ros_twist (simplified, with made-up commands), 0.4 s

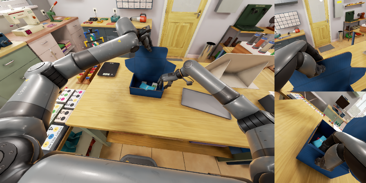R 595 -121 66, 0 16 -99, 8 98 16, 5, tips 17 34 123, 24 54 124, 6 55 124, -13 56 121. L 702 -8 293, 15 -50 -85, -98 6 -20, 0, tips 17 -38 123, 24 -53 125, 6 -52 123, -13 -50 122. Base. Head 7 50. Camera 127 9 563, 63 7 -77, 11 -99 0

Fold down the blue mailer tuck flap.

right_twist: {linear: {x: 0.000, y: 0.000, z: 0.000}, angular: {x: 0.00, y: 0.00, z: 0.00}}
right_gripper: {position: 0.000}
right_thumb: {thumb_x: 0.000, thumb_y: 0.000, thumb_z: 0.000}
right_index: {index_x: 0.000, index_y: 0.000, index_z: 0.000}
right_middle: {middle_x: 0.000, middle_y: 0.000, middle_z: 0.000}
right_ring: {ring_x: 0.000, ring_y: 0.000, ring_z: 0.000}
left_twist: {linear: {x: -0.035, y: 0.004, z: -0.006}, angular: {x: 0.04, y: -0.48, z: 0.02}}
left_gripper: {position: 0.000}
left_thumb: {thumb_x: 0.000, thumb_y: 0.000, thumb_z: 0.000}
left_index: {index_x: 0.000, index_y: 0.000, index_z: 0.000}
left_middle: {middle_x: 0.000, middle_y: 0.000, middle_z: 0.000}
left_ring: {ring_x: 0.000, ring_y: 0.003, ring_z: -0.002}
cmd_vel: {linear: {x: 0.000, y: 0.000}, angular: {z: 0.000}}
head: {pan: 0.00, tilt: 0.00}
